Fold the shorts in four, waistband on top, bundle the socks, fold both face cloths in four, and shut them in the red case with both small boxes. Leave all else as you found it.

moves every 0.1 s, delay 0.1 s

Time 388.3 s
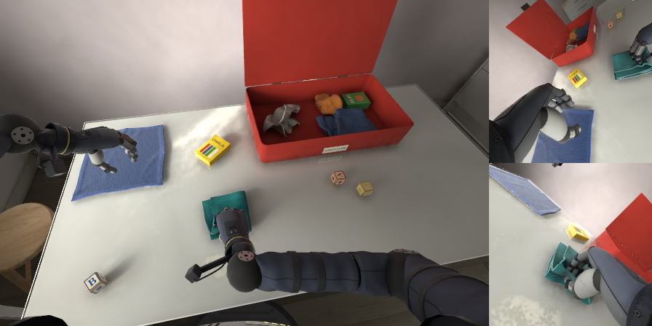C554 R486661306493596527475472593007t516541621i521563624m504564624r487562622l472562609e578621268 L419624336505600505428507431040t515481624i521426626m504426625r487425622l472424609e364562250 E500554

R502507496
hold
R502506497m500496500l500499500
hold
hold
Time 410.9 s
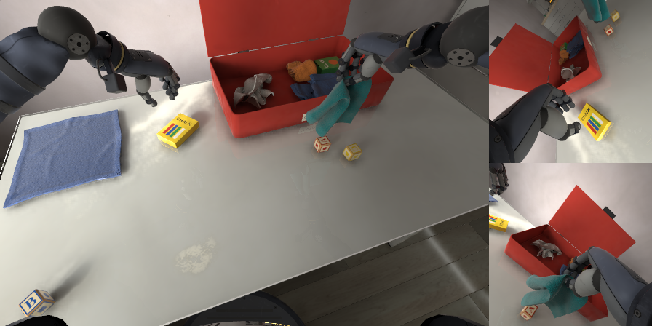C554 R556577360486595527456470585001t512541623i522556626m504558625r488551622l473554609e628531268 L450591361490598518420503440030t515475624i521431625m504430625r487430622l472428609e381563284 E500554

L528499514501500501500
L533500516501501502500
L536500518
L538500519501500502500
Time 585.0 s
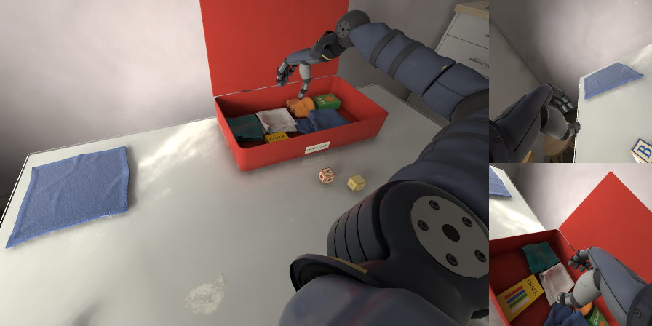C546 R535587409493599509430489571060t515510624i521584625m504585625r487585622l472587609e598555323 L381605256489587547549546426030t515475624i521431625m504430625r487431622l472428609e393557136 E455546

R501493505501513502500
R502493506501513502500
R502494506502513501500
R502494505502511501500
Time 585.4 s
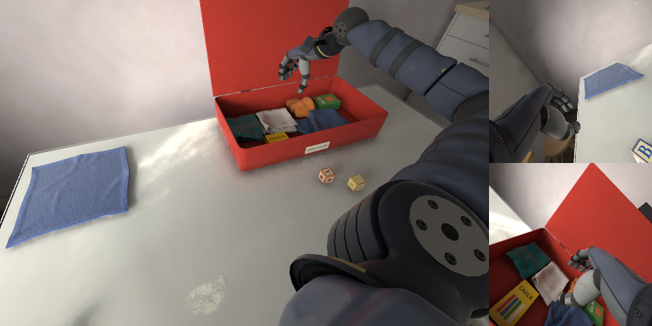C546 R536584411492599512445486583060t515509624i521584625m504585625r487585622l472587609e599555322 L381605256489587547549546426030t515475624i521431625m504430625r487431622l472428609e393557136 E455546

R501495504502510501500
R501496504501508501500
R501497503501507501500
R501498502500505500500
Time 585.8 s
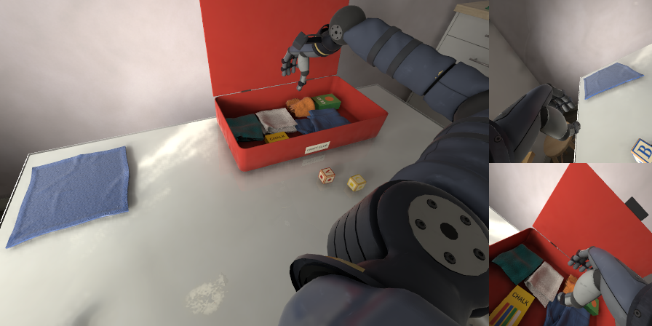C546 R536582413493599515458483589060t515509624i521584625m504585625r487585622l472587609e598554323 L381605256489587548549546426030t515475624i521431625m504430625r487431622l472428609e393557136 E455546

R500498501500504500500
R500499501
hold
R500500500
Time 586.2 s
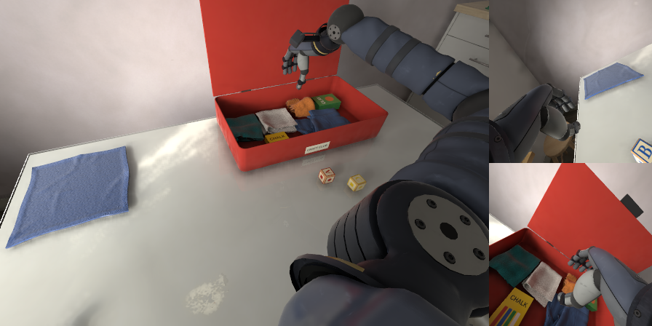C546 R536582414493599516462483591060t515509624i521584625m504585625r487585622l472587609e598554323 L381605256489587547549546426030t515475624i521431625m504430625r487431622l472428609e393557136 E455546

hold
R500499500 L500499500
R500495500e500497500 L500495500e500494500
R500488500e500490500 L500488500e500486500
R500480500e500482500 L500481500e500480500
R500475499e500478500 L500475500e500478499
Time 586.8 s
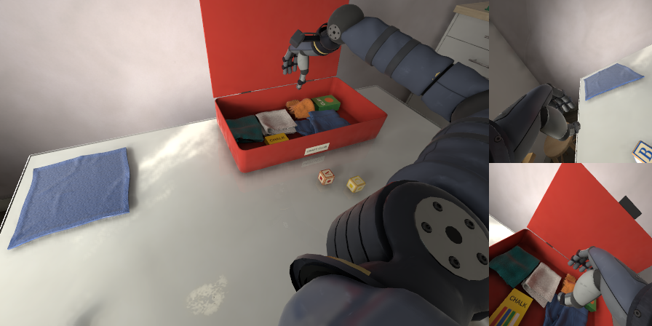C546 R536582414493599516462483591060t515509624i521584625m504585625r487585622l472587609e598555323 L381605256489587548548546426030t515475624i521431625m504430625r487431622l472428609e393557136 E455546

R500474499e500478501 L500474500e501477499
R500476500e500478500 L500476499e501477499
R500479500e500478500 L500478500e500478500
R500479500e500478500 L500478500e500478500
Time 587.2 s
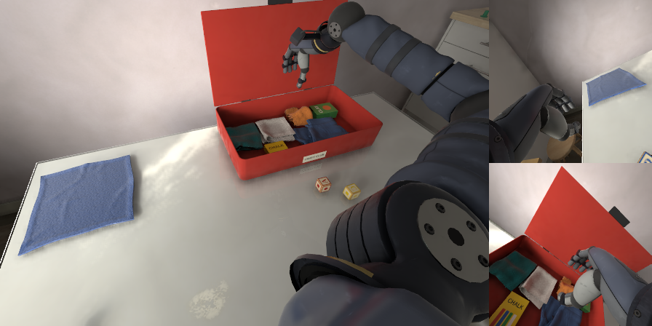C546 R536580414493598516462483591060t515509624i521584625m504585625r487585622l472587609e598555323 L381604256489587547549546426030t515475624i521431625m504430625r487431622l472428609e393556136 E455546

R500478500e500478500 L500479500e500479500
R500482500e500480499 L500483500e500480501
R500490500e501484499 L500490500e499486501
hold
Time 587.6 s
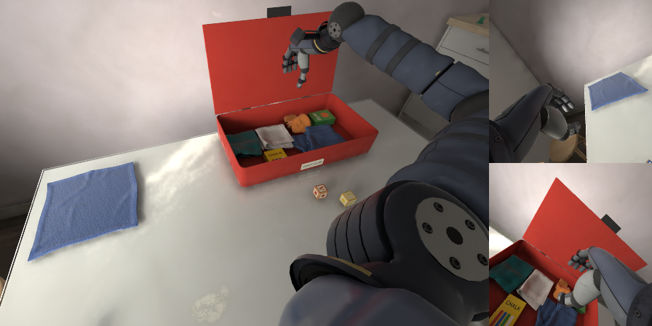C546 R536581414493599516462483591060t515509624i521584625m504585625r487585622l472587609e598554323 L381604255489587547549546426030t515475624i521431625m504430625r487431622l472428609e393555136 E455546

hold
hold
hold
Rt500501500i500499500m500499500r500499500
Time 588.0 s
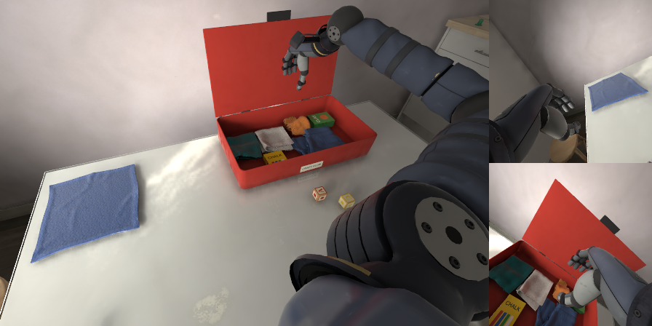C546 R536582414493599516462483591060t515509624i521584625m504585625r487585622l472587609e598555323 L381606256489587547549546426030t515475624i521431625m504430625r487431622l472428609e393557136 E455546

R500497502501500500500r500495500l500494500
R499494505502501500500t501506500i500496500m500498500
R499491508503501501500t500501500i500499500m500499500
R498488511503501501500t500506500i500496500m500498500
R498485514504502502500t500501500m500497500
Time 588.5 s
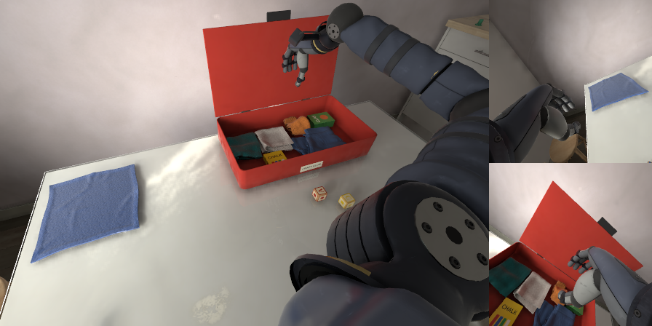C546 R536581415493598518463481591055t515512624i521582625m504583625r487581622l472582609e597555324 L381605256489587548549546426030t515475624i521431625m504430625r487431622l472428609e393557136 E455546

R498482518505503502500t500504500m500498500
R497480521507503502500t500499500m500498500
R497479524507503502500t500499500
R496479526507503502500t500499500
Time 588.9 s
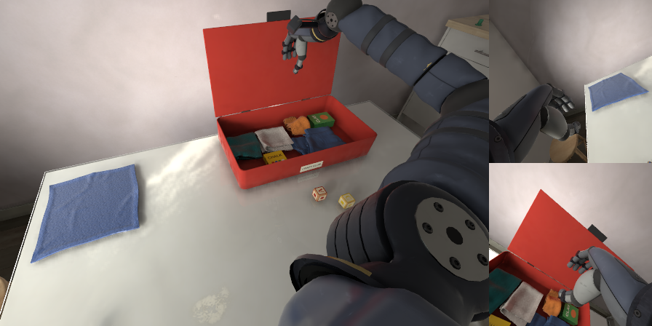C546 R535573424491596525467473590049t515515625i521579625m504581625r487580622l472581609e594553327 L381605256489587548549546426030t515475624i521431625m504430625r487431622l472428609e393557136 E455546

R496480526508503503500
R496482526508503503500
R495483527508503502500
R494483528508503502500
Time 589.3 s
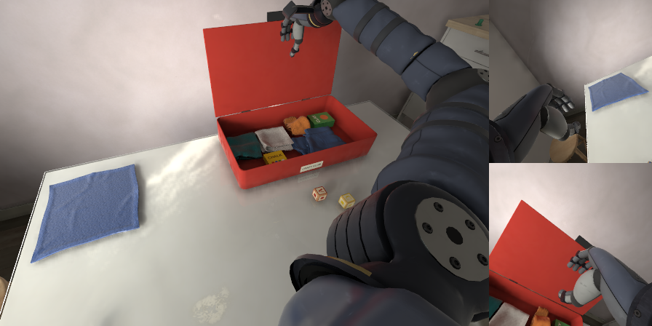C546 R533564435488593536472462588050t515514625i521579625m504580625r487580622l472581609e589551332 L381605256489587548549546426030t515475624i521431625m504430625r487431622l472428609e393557136 E455546

R494485529508503502500
R494486529508503502500
R495487529508503502500
R495488527507503502500
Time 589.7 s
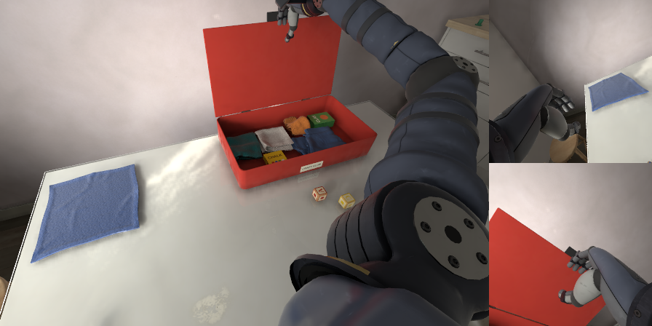C546 R531558446488588545476453585050t515514625i521579625m504580625r487580622l472581609e581548338 L381605256489587548549546426030t515475624i521431625m504430625r487431622l472428609e393557136 E455546

R495490524506502502500e481492510
R496493520505502501500
R497494517505502501500
R498496512504501501500
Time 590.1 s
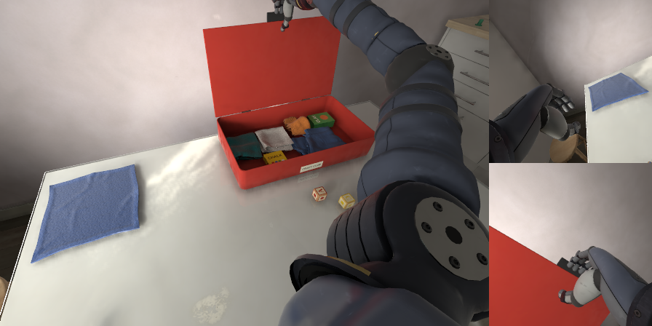C546 R529553458487583554481444581050t515514625i521579625m504580625r487580622l472581609e573546342 L381606256489587547549546426030t515475624i521431625m504430625r487431622l472428609e393557136 E455546

R498497509
R500498505501501500500
hold
hold
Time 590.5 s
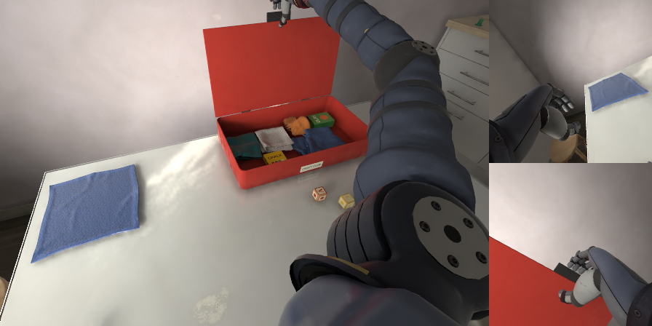C546 R528552463487581557482441579050t515514625i521579625m504580625r487580622l472581609e569545344 L381606255489587547549546426030t515475624i521431625m504430625r487431622l472428609e393557136 E455546

R500500499
hold
R500500501
R498499508
R495499515t500501500r500499500
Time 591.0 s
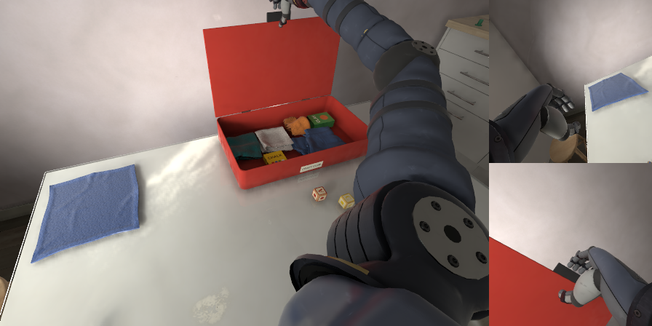C546 R528552463487581557482441579050t515514625i521579625m504580625r487580622l472581609e568545344 L381606256489587547549546426030t515475624i521431625m504430625r487431622l472428609e393557136 E455546

R493500518t500505499i500498500m500498499
R493501518t500503500i500497500m500496500r500497500l500497500
R494503515t500503500i500498500m500499500r500496500
R496506512t500506500i500496500m500498500r500494500l500494500
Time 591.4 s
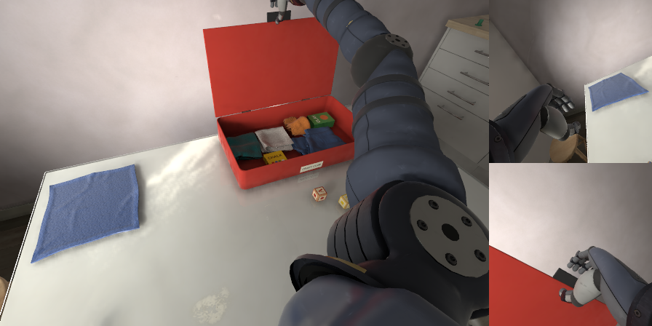C546 R526552470487581557482441579045t515518624i521577625m504578625r487579622l472581609e557543348 L381606255489587547549546426030t515475624i521431625m504430625r487431622l472428609e393557136 E455546

R498507508t499500500i500499500
R498509505t500503500i500498500m500498500r500495500l500495500
R499508503i500497500m500497500
R500507502t500504500i500496500m500495500r500495500l500495500
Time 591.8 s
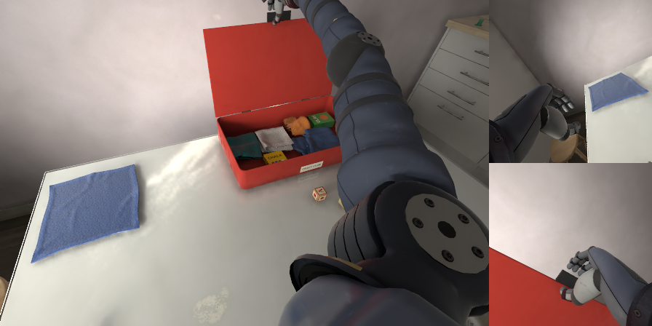C546 R524554473487581557482441579041t515520624i521575625m504576625r487573622l472575609e548544350 L381606256489587547549546426030t515475624i521431625m504430625r487431622l472428609e393557136 E455546

R500504500t500504500i500496500
R500502499t500504500i500496500m500495500
Rt500501500i500499500m500498500
R501500500500500501500t500504499i500498500
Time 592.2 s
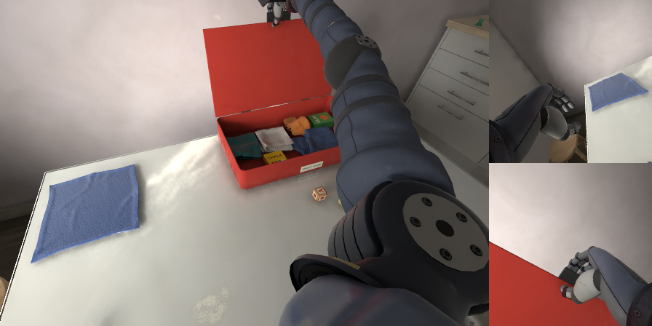C546 R524557474487581557482441579031t515525624i521570625m504571625r487568622l472570609e548545350 L381606256489587547549546426030t515475624i521431625m504430625r487431622l472428609e393557136 E455546

R500500500t500508498i500496499m500498499
Rt501511498i500494499
Rt500504500i500498500m500499500
Rt500501500i500499500m500499500r500496500
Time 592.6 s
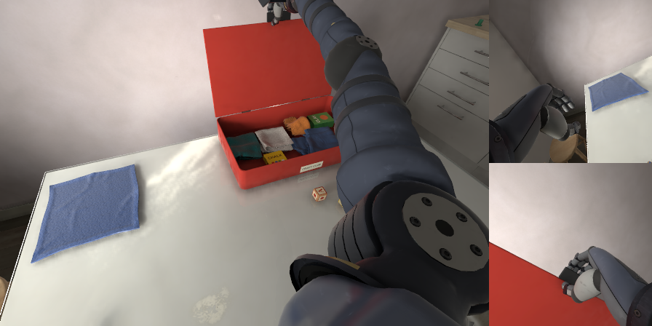C546 R524557474487581557483441579020t515532623i521566624m504568624r487568622l472570609e548545350 L381606256489587547549546426030t515475624i521431625m504430625r487431622l472428609e393557136 E455546

R502499498500499499500t500501500i500499500m500498500r500495500
R503499496r500497499
R504498493t500503499i500498500m500498500r500497499
R504498491499499500500t500505499i500498500m500498500l500499500
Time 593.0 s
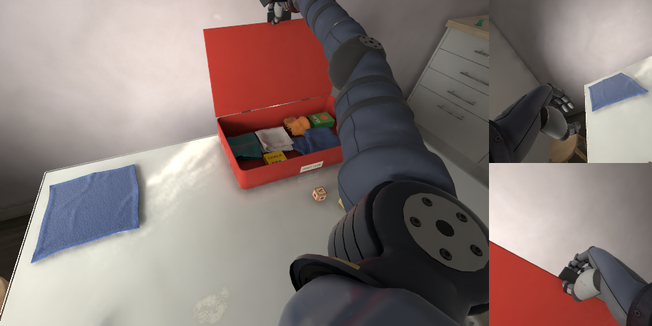C546 R525557473487581557481441579017t516533623i521564624m504566624r487565622l472570609e551545349 L381606255489587547549546426030t515475624i521431625m504430625r487431622l472428609e393557136 E455546

R504497489t500506499i500497500
R505497488499499500500t500506499m500498500
R506498485499498500500t501506499i500497499m500498500l500499500e526497492
R506497484499498500500m500498500e525499491
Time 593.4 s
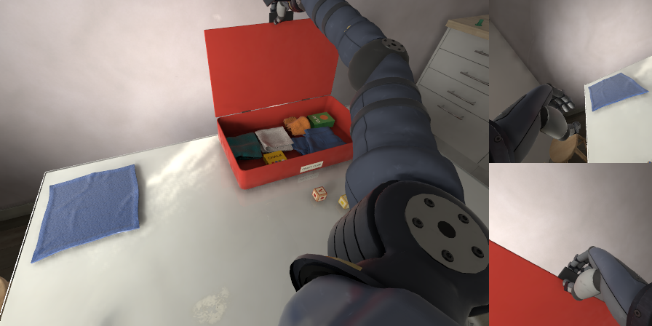C546 R526556469486582556480442579012t516536623i521561625m504564624r487565622l472569609e560546347 L381606255489587547549546426030t515475624i521431625m504430625r487431622l472428609e393557136 E455546

R507497482499498500500i500497500m500498500e525500491
R506497482498498500500t500504499i500498500l500499500e523503489
R506498481498498500500e522503490
R506499481499498500500i500498499m500498500
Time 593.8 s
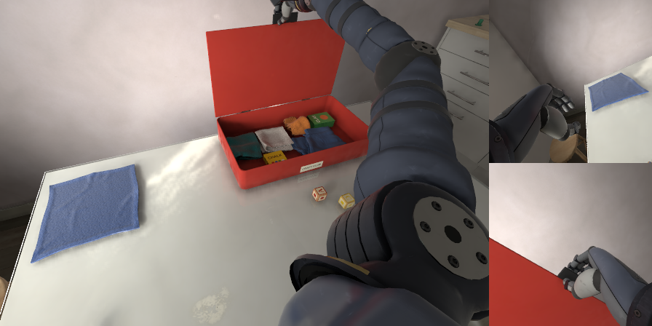C546 R529555461485583554478444580007t516538623i521560625m505562624r487564622l472568609e570545343 L381605256489587547549546426030t515475624i521431625m504430625r487431622l472428609e393557136 E455546

R507499481499497499500l500499500
R507500481498497499500i500498500
R507500480498498500500t500503499
R507501480498498500500t500504499i500497500l500499500
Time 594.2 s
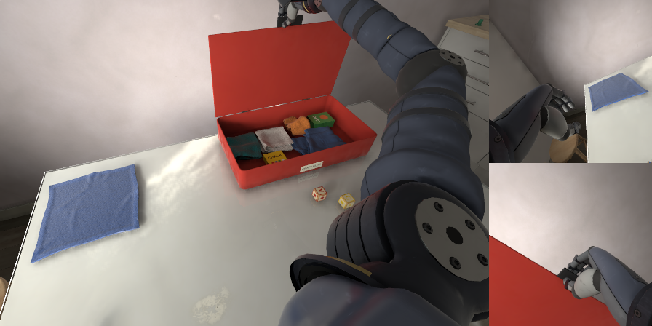C546 R532555453484584552474446580006t516539622i521559624m505561625r487563621l472567609e579547339 L381605255489587547549546426030t515475624i521431625m504430625r487431622l472428609e393557136 E455546

R507502479i500497499
R507502479499499499500i500497499m500498500
R507503479499499499500t500502500l500499500
R507504479t500501500i500499500m500499500
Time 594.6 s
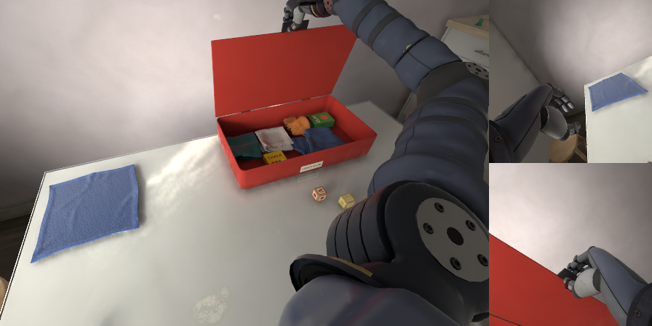C546 R534556446483585550473447580004t515540622i521558625m505560624r487563621l472567609e587550334 L381605255489587547549546426030t515475624i521431625m504430625r487431622l472428609e393557136 E455546

R507505478t500499500
R507506478500500501500t500499500l500499500
R508506479
R508507479t500499500i500501500m499501500
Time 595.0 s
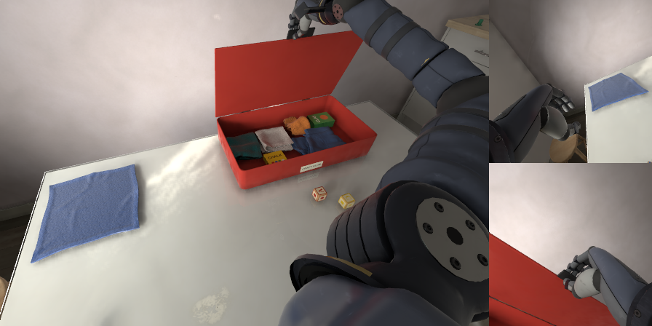C546 R538558436483585550472447580006t515538623i521558625m505559625r487563621l472566609e594553327 L381605256489587547549546426030t515475624i521431625m504430625r487431622l472428609e393557136 E455546

R507508480501500500500t500499501l500499500
R507509480t500499501r500501500
R507510480t500496501i500502501m500501501r500498500l500498500e513511482
R506510481t500496501e512511483
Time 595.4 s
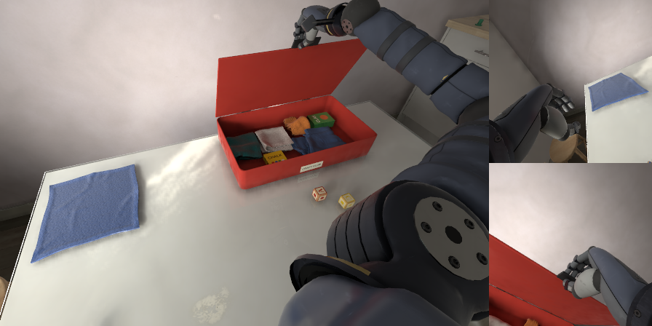C546 R541562427483584551473446580008t515536624i521559625m504560625r487563621l472564609e601556320 L381605256489587547549546426030t515475624i521431625m504430625r487431622l472428609e393557136 E455546

R504506489t500496500e507505490
R501503496500500500500t500498500
hold
Rt500501500
